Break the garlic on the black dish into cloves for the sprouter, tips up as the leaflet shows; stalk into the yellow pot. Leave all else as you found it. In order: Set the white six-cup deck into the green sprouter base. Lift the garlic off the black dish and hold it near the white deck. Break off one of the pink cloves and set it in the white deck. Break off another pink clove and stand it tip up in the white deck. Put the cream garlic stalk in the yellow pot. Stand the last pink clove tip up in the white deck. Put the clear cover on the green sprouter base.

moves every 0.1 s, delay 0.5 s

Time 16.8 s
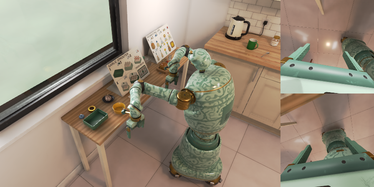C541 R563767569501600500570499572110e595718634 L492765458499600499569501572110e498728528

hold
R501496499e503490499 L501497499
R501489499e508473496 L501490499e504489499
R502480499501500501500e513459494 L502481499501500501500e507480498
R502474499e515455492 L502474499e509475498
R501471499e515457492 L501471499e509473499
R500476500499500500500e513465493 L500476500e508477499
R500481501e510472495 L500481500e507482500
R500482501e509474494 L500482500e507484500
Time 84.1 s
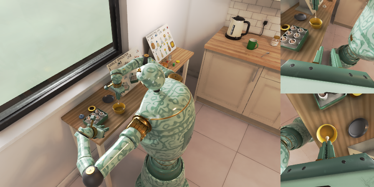C541 R458766537500600500432500574004e512712587 L445760462543558569585500447026e447715358

R500531499
R501527499
R501520500
R501513500
R501510500
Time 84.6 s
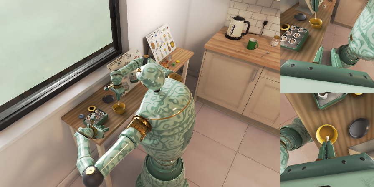C541 R458770537500600500432500574004e511714587 L445760462543558569585500447026e447715358

R500506500
R500502500500500500536
hold
hold
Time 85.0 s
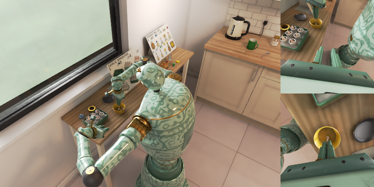C541 R458781536500600500432500574004e511721587 L445760462543558569585500447026e447715358

hold
hold
hold
R500488500
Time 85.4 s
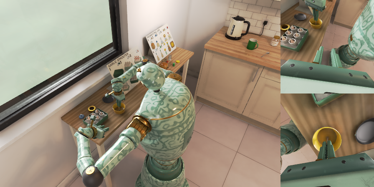C541 R458784536500600500432500574012e511723587 L445760462543558569585500447026e447715358

R501475501500500500510
R504463508500502500500
R507458517500504500500
R512462530500507500500
R515470540500509499500
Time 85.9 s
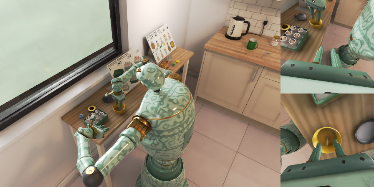C541 R458784536500600500432500574040e511723587 L445760462543558569585500447026e447715358

R517475543500510499500
R515477541500509500500
R512482531500507500500
R508488521501505500500
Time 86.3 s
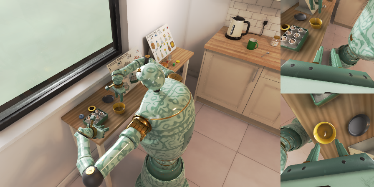C541 R460768541499600500435500576050e514715589 L445760462543558569585500447026e447715358

R504494511
hold
R500499500500500499500
hold
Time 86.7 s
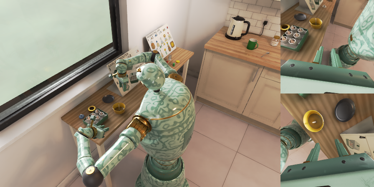C541 R467758559500600499446500584050e528709596 L445760462543558569585500447026e447715358

hold
hold
B501495499
B502486497
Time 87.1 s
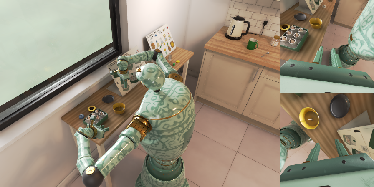C541 R468756563500600500449500586050e533707597 L445760462543558569585500447026e447715358

B503476495
B505466493
B506457491
B507450489
